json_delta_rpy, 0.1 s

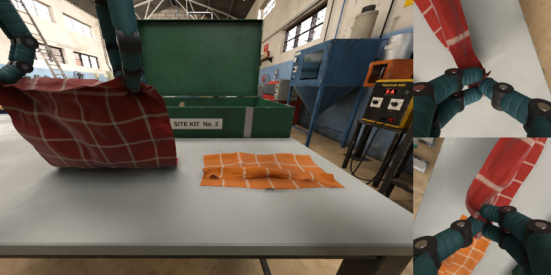R 398 99 178, 11 1 -99, 85 51 10, 0, tips 0 -6 144, 12 6 146, -12 6 146. L 398 278 186, 10 1 -99, -86 50 -8, 0, tips 0 6 143, 12 -8 144, -12 -7 145. Base. Head 0 20. Camera 186 0 173, 94 0 -34, 0 -100 0

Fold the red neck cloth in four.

{"right": {"position": {"x": 1.5, "y": 0.3, "z": 10.0}, "rotation": {"roll": -0.2, "pitch": -0.7, "yaw": -0.6}}, "left": {"position": {"x": 1.0, "y": 0.1, "z": 11.2}, "rotation": {"roll": 0.0, "pitch": -0.6, "yaw": 0.7}}}
